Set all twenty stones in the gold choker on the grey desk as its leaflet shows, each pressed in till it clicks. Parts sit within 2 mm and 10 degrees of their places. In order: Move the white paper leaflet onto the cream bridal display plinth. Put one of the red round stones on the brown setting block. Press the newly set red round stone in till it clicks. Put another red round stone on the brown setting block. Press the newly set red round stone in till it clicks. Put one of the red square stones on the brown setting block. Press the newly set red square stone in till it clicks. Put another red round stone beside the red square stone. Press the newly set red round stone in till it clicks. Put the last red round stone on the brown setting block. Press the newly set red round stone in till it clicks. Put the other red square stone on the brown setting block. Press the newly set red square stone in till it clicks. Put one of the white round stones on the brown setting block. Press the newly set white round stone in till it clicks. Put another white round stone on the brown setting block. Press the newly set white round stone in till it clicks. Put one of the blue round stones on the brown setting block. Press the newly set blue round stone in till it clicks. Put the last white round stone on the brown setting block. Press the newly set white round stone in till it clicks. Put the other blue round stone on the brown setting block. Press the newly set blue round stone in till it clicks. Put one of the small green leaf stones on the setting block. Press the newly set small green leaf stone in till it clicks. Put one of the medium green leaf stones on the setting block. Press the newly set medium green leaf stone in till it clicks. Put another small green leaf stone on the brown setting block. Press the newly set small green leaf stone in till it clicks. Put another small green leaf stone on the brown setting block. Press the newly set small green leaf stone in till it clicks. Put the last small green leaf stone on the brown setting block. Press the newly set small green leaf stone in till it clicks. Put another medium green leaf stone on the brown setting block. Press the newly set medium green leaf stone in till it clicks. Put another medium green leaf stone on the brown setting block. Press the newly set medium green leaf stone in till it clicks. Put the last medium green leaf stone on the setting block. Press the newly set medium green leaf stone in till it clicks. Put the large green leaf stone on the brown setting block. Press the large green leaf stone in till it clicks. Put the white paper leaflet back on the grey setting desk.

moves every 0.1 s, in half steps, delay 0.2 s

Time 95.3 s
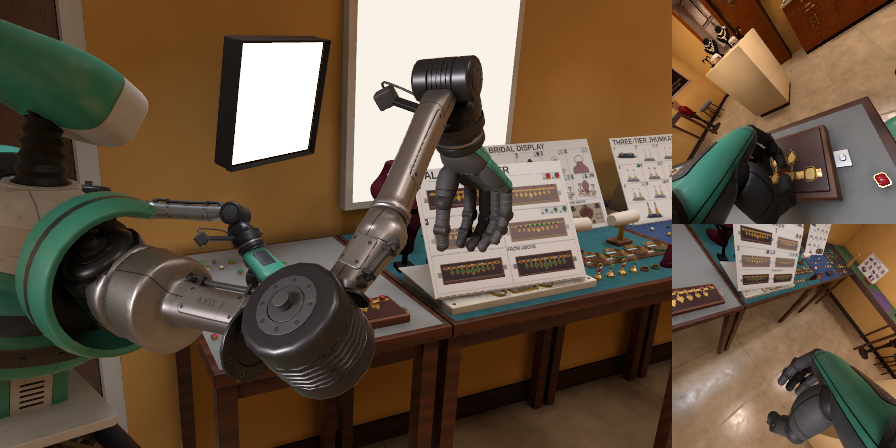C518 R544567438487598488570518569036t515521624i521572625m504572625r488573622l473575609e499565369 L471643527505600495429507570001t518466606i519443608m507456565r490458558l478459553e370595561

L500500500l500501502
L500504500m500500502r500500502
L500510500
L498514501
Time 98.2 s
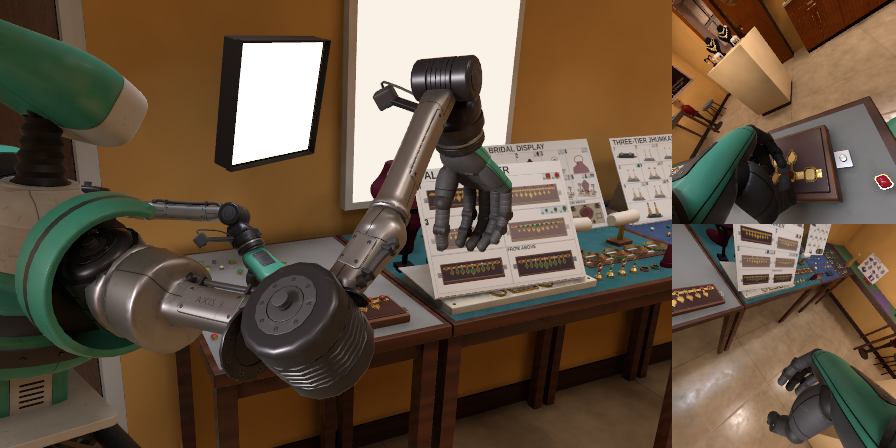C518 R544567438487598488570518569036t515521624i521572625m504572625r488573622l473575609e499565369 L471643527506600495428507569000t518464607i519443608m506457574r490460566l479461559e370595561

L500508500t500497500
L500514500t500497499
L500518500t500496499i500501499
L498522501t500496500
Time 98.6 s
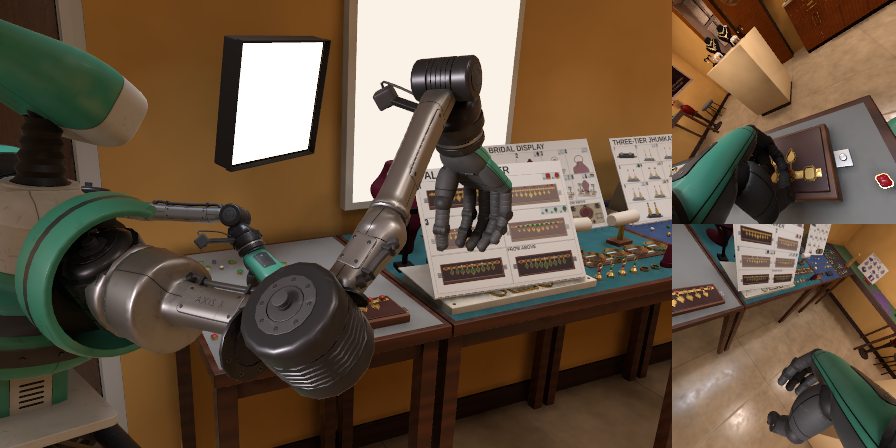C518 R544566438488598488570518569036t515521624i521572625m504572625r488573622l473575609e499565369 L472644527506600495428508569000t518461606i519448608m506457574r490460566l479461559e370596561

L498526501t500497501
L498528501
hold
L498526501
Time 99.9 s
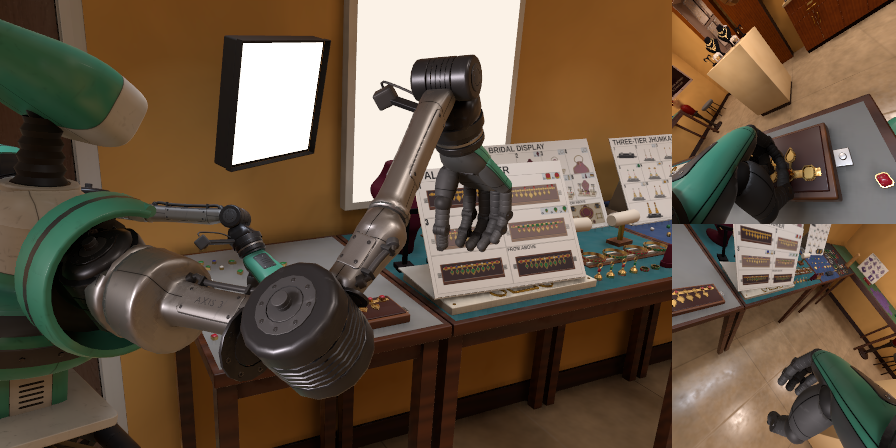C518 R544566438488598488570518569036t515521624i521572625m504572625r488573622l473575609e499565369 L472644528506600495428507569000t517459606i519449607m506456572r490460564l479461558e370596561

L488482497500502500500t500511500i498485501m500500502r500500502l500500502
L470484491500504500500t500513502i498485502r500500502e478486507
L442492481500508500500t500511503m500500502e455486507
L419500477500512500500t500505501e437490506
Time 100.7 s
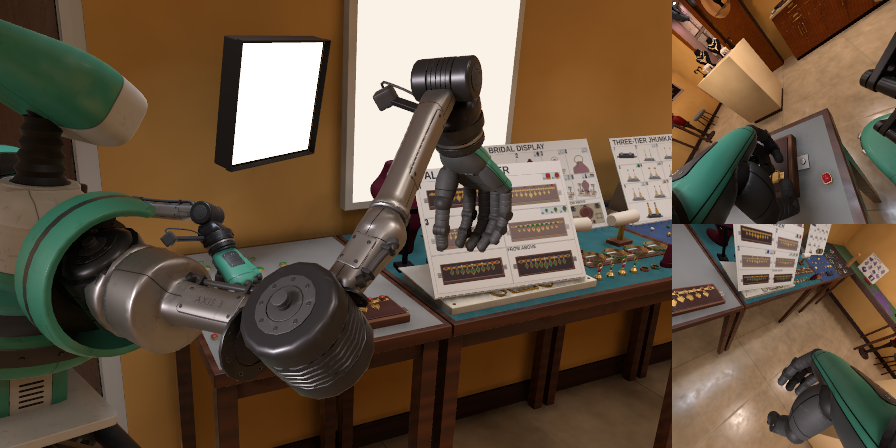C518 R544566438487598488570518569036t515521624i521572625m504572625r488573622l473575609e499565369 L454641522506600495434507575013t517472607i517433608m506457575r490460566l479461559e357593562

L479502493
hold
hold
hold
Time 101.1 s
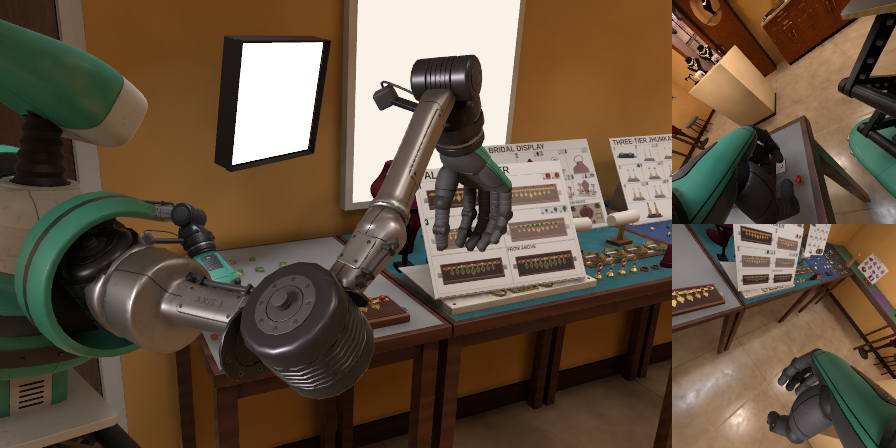C518 R544566438487598488570518569036t515521624i521572625m504572625r488573622l473575609e499565369 L446642519505600495438507578013t517472606i517433608m506457575r490460566l479461559e349592561

hold
L500500500
L500508500499500498500
L500518500
L500532500
L500542500
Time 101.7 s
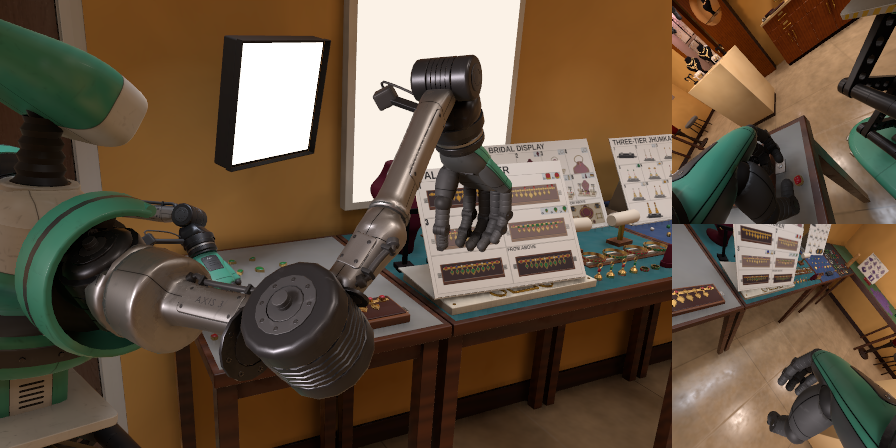C518 R544566438487598488570518569036t515521624i521572625m504572625r488573622l473575609e499565369 L446643519505600495438507578013t517472606i517433608m506457575r490460566l479461559e349592561

L500542500
L500532500
L500518500
hold
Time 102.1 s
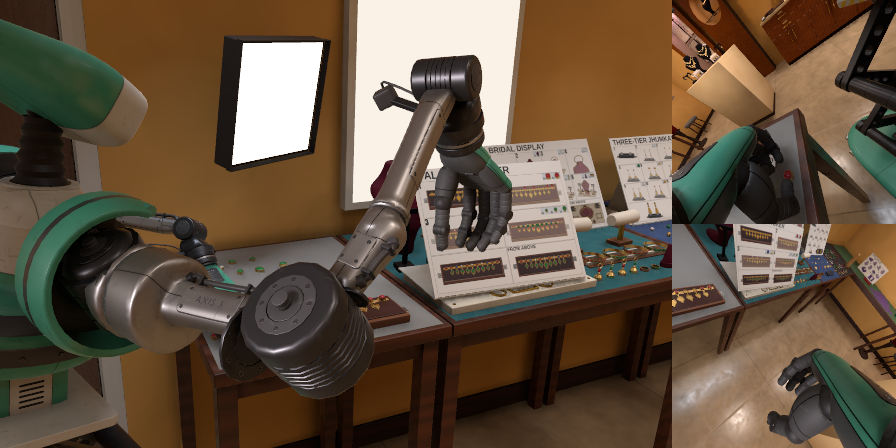C518 R544567438487598488570518569036t515521624i521572625m504572625r488573622l473575609e499565369 L446651519505600494438508578013t517472606i517433608m506457575r490460566l479461559e349595560

hold
Lt500497500i500503500
Lt500495500i500505500
hold
Li501505500
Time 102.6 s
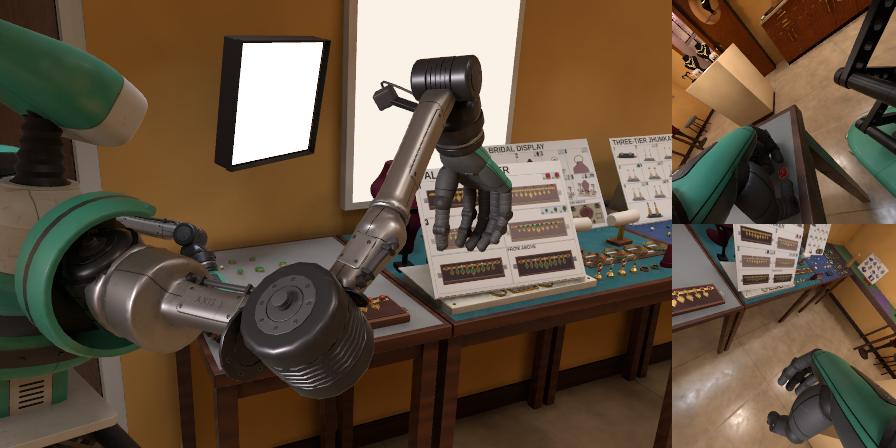C518 R544567438487598488570518569036t515521624i521572625m504572625r488573622l473575609e499565369 L446653519506600495438508578011t517471606i517434608m506457575r490460566l479461559e349596560

Li501505500
Lt500499500i501505500
Lt500498500i500505500
Lt500501499i500501499
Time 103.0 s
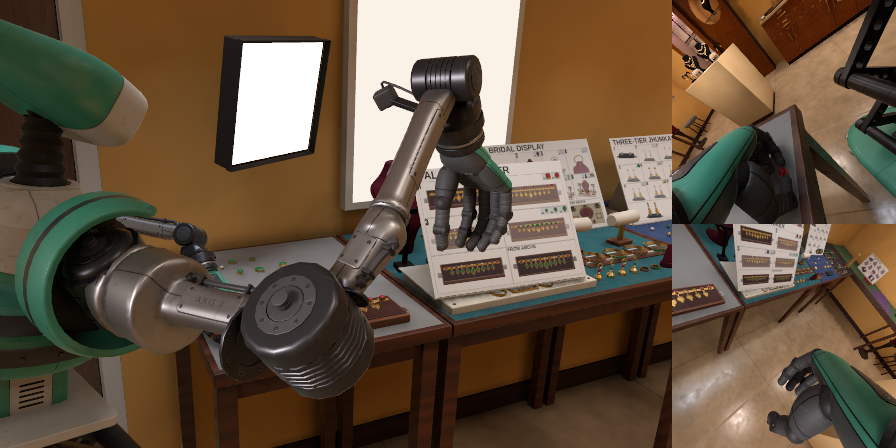C518 R544567438487598488570518569036t515521624i521572625m504572625r488573622l473575609e499565369 L446653519506600495438508578004t517467606i518441608m507457575r490460566l479461559e349596560

Lt500499499i500502498m500500498r500500499l500500499
Lt501496498i501504497m500500497r500500497l500500497
L500496500m500500497l501500497
L500480500i501505498m500500497r500500497
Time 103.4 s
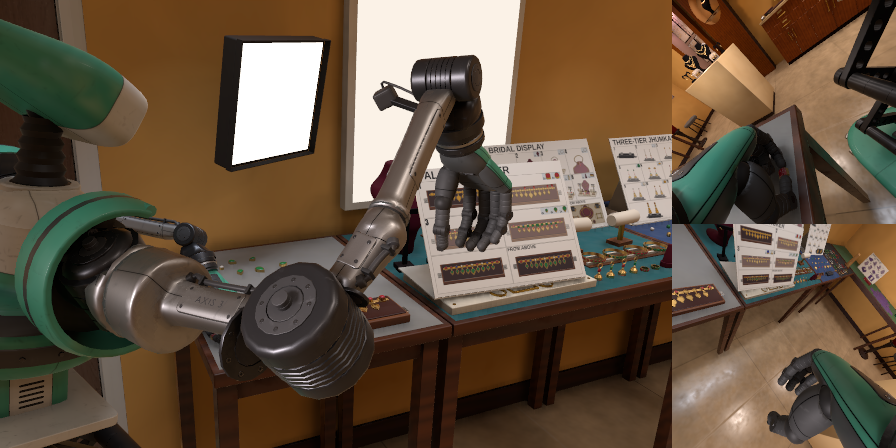C518 R544567438487598488570518569036t515521624i521572625m504572625r488573622l473575609e499565369 L446653519506600495438508578003t517468606i518442607m507456574r490460565l479461559e349596560

L500462500t500496498m500500497r500500497l501499497
L500456500m500500497
L501462502m500500497r500500497
L508466501500504500500m500500497r500500497l500500498
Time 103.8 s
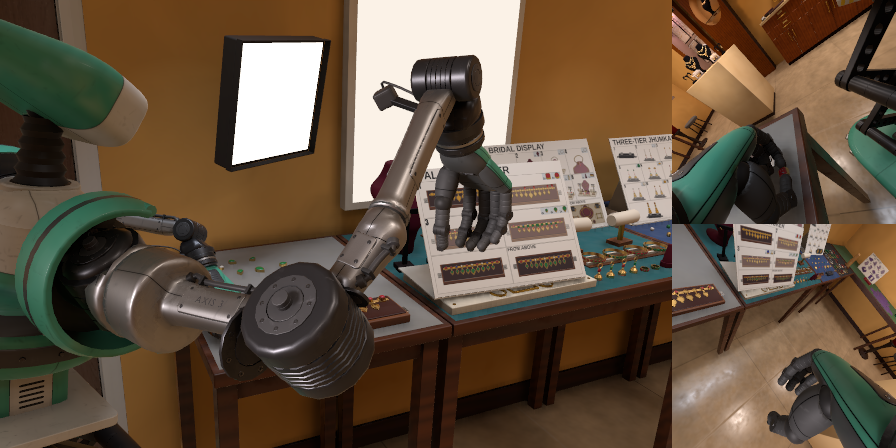C518 R544567438487598488570518569036t515521624i521572625m504572625r488573622l473575609e499565369 L446649519506600495438508578002t518467606i519442608m507456570r490460562l479461556e349594560

L521470504500510500500
L540484509498516501500m500500497r500499498l500499498
L558496516498522501500e575508502
L566504517500526500500
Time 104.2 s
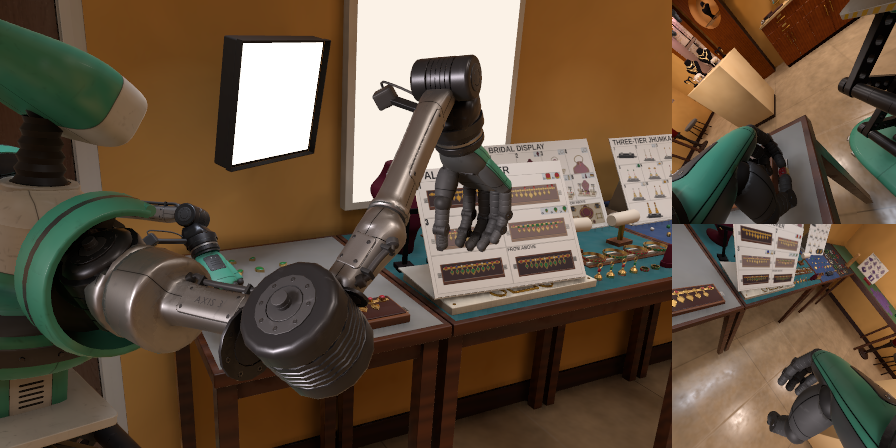C518 R544566438488598488570518569036t515521624i521572625m504572625r488573622l473575609e499565369 L448641520505600495441508581002t518466606i519442608m507456566r490460558l479460553e354594561

L565506515502526499500m500499498r499499499l500499499
L549506510500520500500
L532504508500512500500
L515502503502506499500r500499499
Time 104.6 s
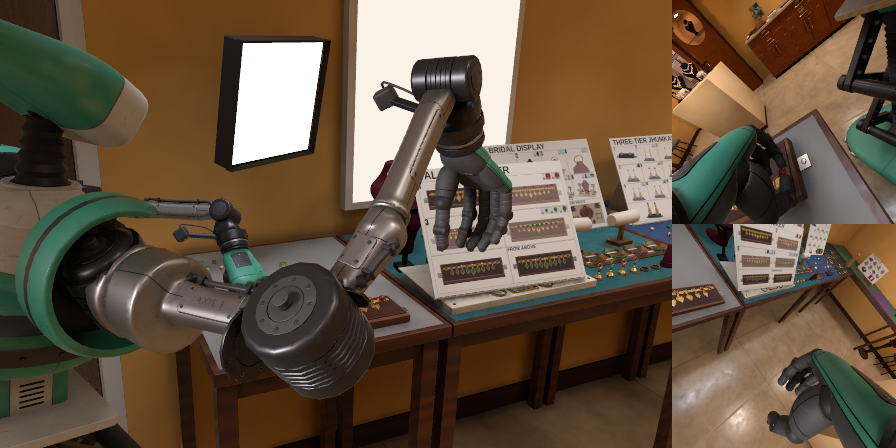C518 R544567438488598488570518569036t515521624i521572625m504572625r488573622l473575609e499565370 L461642523504600494456508590002t518466606i519442608m507456564r490458557l479459551e370596561

hold
hold
hold
L498506501500498500500
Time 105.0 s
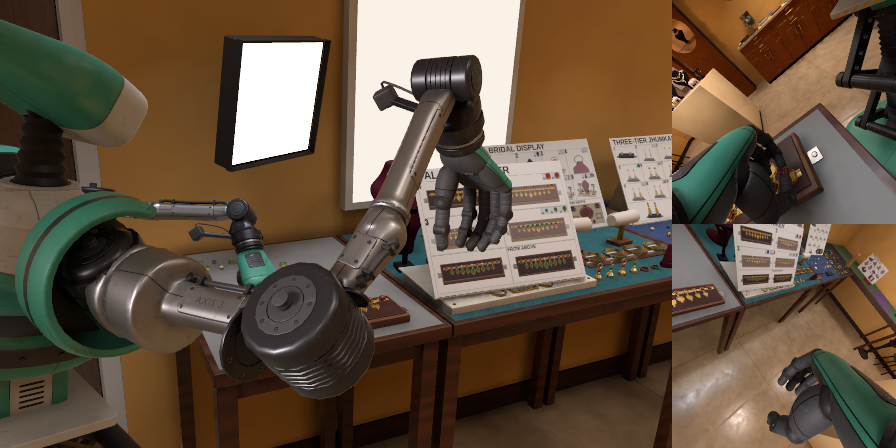C518 R544566438488598488570518569036t515521624i521572625m504572625r488573622l473575609e499565369 L464643524504600494460507591003t518466606i519442608m507455563r490458556l478458551e373596561

L498512501
L498514501500498500500
L498512501
hold
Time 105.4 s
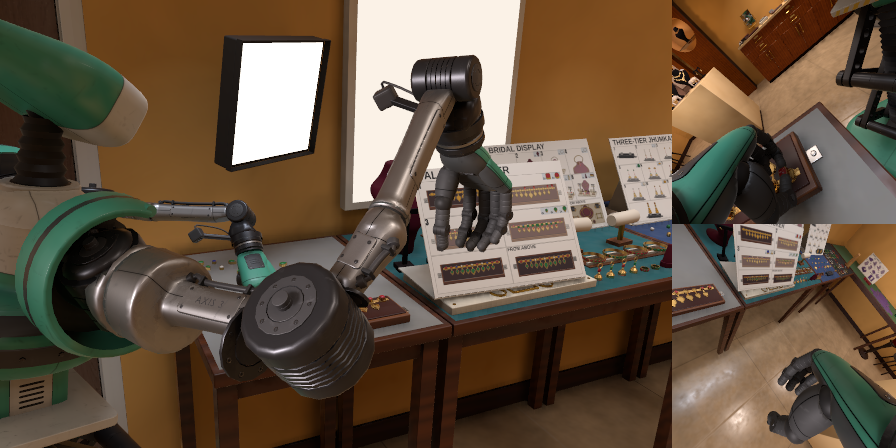C518 R544567438487598488570518569036t515521624i521572625m504572625r488573622l473575609e499565369 L464644524504600494459507591003t518466606i519442608m507455563r490458556l478458551e372597560

hold
hold
L502500499
hold
hold
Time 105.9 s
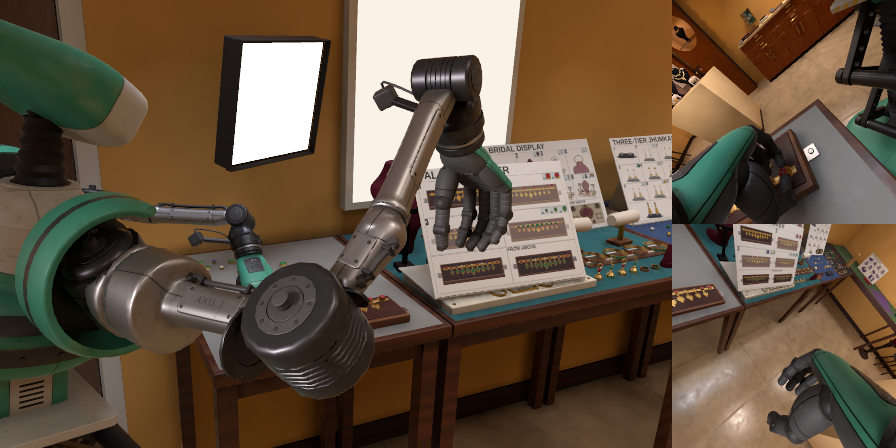C518 R544567438487598488570518569036t515521624i521572625m504572625r488573622l473575609e499565370 L464646524504600494459507591003t518466606i519442608m507455563r490458556l478458551e372597560

hold
L500498500500498500500t500498499i501503499
L500498500500496500500t499500500i500501500
L500498500t500501500i500499500
L500496500t500502500i499498499
L500492500t501503501i500497500
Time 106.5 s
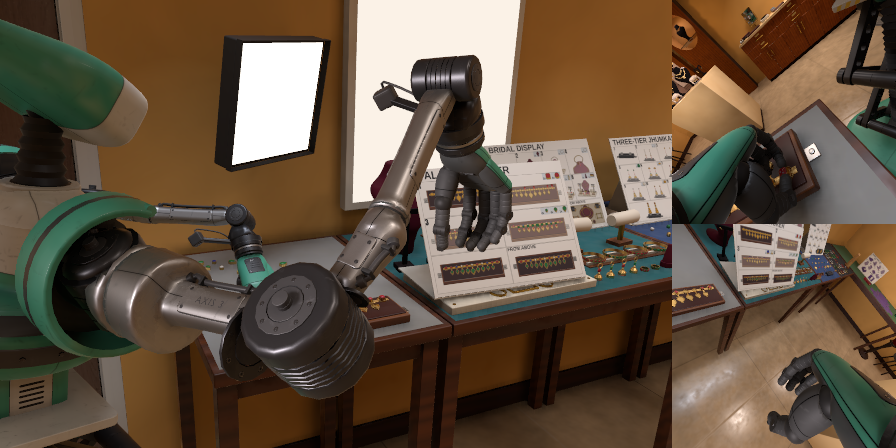C518 R544567438487598488570518569036t515521624i521572625m504572625r488573622l473575609e499565369 L464645524504600494458507590003t518466606i519442608m507455563r490458556l478458551e372597560

L500486500t500504501i499497500
L500486500t500502500i500496500m500501502r500501502l500501501
L500488500t500500499m500501506r500501504l500501503
Lt500499499m500502507l500501503
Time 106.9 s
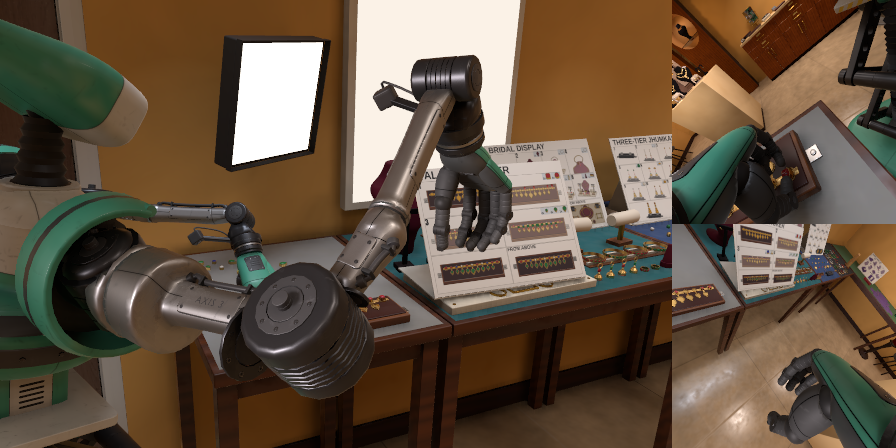C518 R544567438487598488570518569036t515521624i521572625m504572625r488573622l473575609e499565369 L464644524504600494457507590008t518470607i518439608m507455563r490458556l478458551e372597560

Lm500501507r500501506l501501506
Lm500500505r500501505l500501504
Lm500499504r500501505l500500503
Lt500497500i500503500l500501503
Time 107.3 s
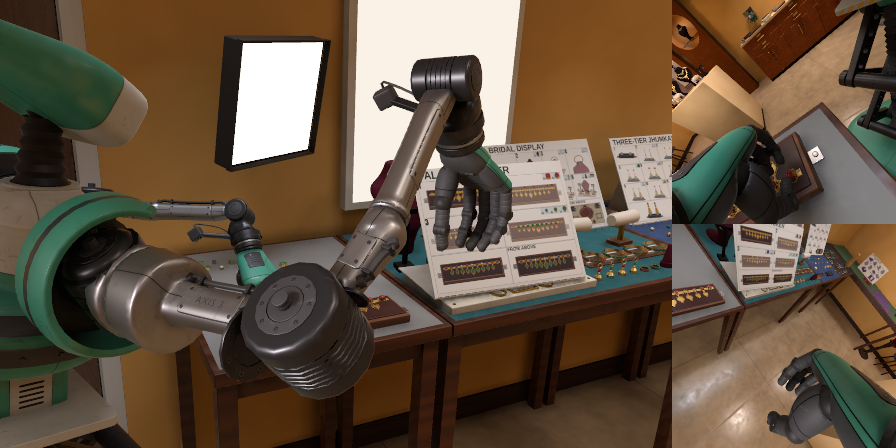C518 R544567438487598488570518569036t515521624i521572625m504572625r488573622l473575609e499565369 L464643524504600494457507590008t518470606i518436608m507457570r490459561l478460555e372596561

L500500500500502500500t500495500i500505500
Li500505500r500500501
L500500500500502500500i501505500
Li501505500
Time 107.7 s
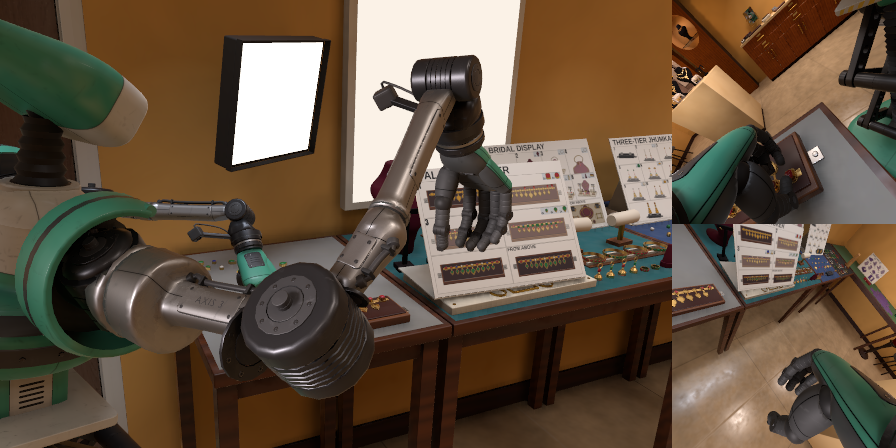C518 R544567438487598488570518569036t515521624i521572625m504572625r488573622l473575609e499565369 L464643524504600494458507590005t518468606i518439608m507457574r490460566l478461559e372596561

L500500500t500499500i501505500
L500502500t500498500i500505500
L500508500t500497500i500504500
L500516500t500497500
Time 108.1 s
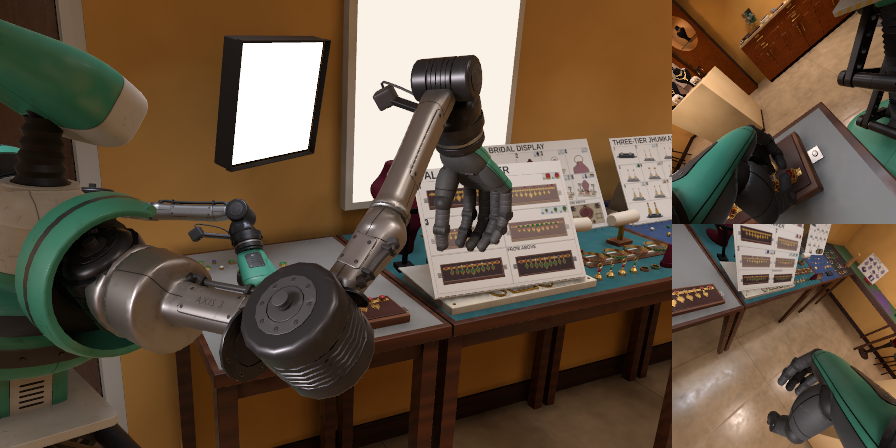C518 R544567438487598488570518569036t515521624i521572625m504572625r488573622l473575609e499565369 L465643524504600494458507591000t518464606i519446608m507456574r490460566l478461560e373596560

L500518500t499497500
L498522501501500502500t500497500
L498524501
L498526501t500498501
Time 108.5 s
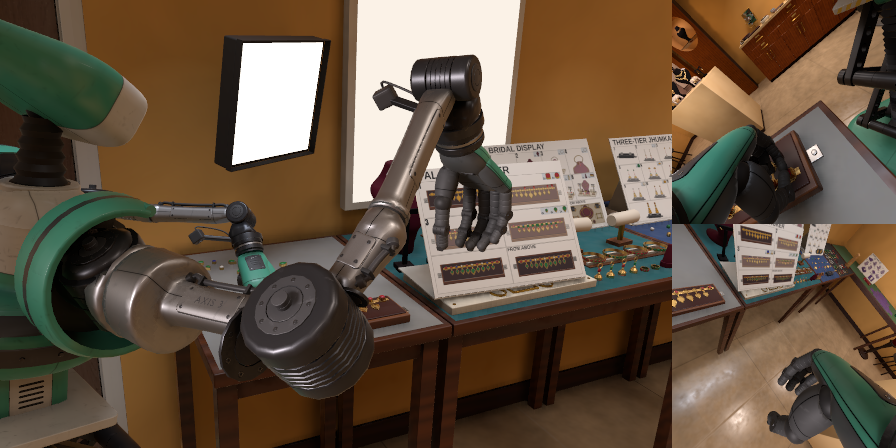C518 R544566438488598488570517569036t515521624i521572625m504572625r488573622l473575609e499565369 L465644524504600494458507591000t518461605i519449607m507456574r490460566l478461560e373597560

L498526501
Lt500498502
L498512501t500501502e498496501
L497500500t501497499i501504499m500500499r500500499l501499499
L500498500t502490494i502510494m500500497r500500497l501500497
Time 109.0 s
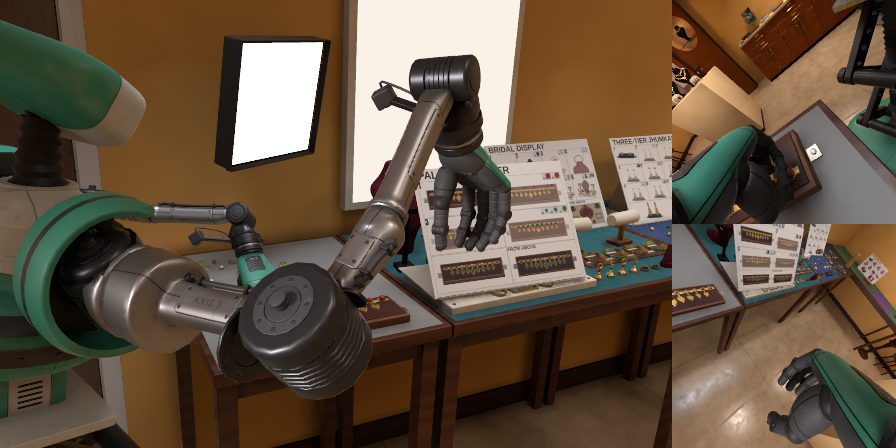C518 R544566438488598488570517569036t515521624i521572625m504572625r488573622l473575609e499565369 L465645524504600494458507591000t518460604i519448606m507456574r490460566l478461560e373597560

Lt502483489i503515489
Lt502483490m500500497r500500497l501500497
Lm500500497r500500497l501499497
L499498498i503514490l500500498
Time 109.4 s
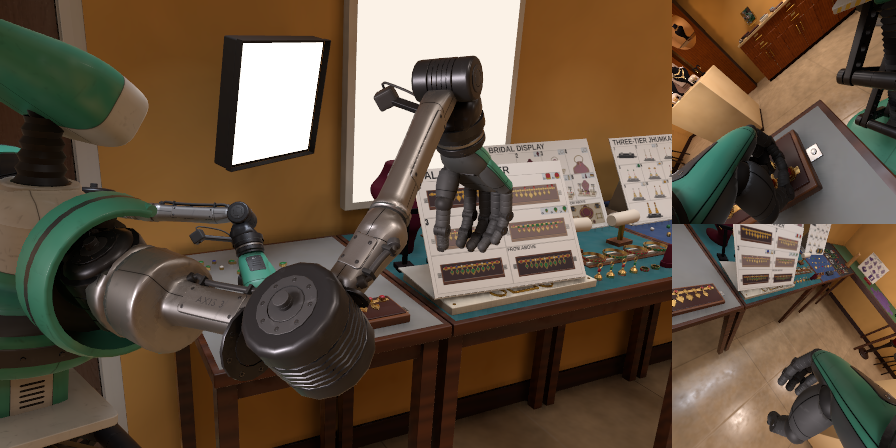C518 R544567438487598488570518569036t515521624i521572625m504572625r488573622l473575609e499565369 L465644524503600494459506591000t518460605i520450606m507456572r490460564l479461557e373596560

L499492498t502490493i502508494m499500500r500500499l501500500
L498484501t500502499i499495499m499500502r500500502l500500502
L493482513500494500500t500512502i498486501m500500505r500499504l500500502
L483484531500486500500t500512502i498485502m500501504
